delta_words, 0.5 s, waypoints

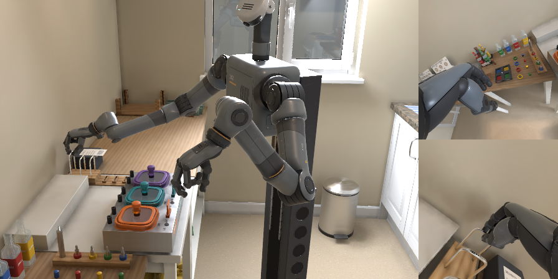R -605 764 1800, -39 92 0, -92 -39 -1, 2, tips 17 36 124, 24 55 125, 6 55 124, -13 41 58. L -38 527 1007, 0 100 1, 93 0 36, 36, tips 17 -20 124, 26 -73 124, 6 -73 124, -13 -40 67. Base. Camera 1767, 0 36 93, 100 -1 0

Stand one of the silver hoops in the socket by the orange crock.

R right 4 up 67 near 5 tipaway 0 close 2t501508498i500494498m500497499r500501499 L left 1 near 1 tipaway 0 open 1t500501499i500500500m500499500r500500500 B500500500
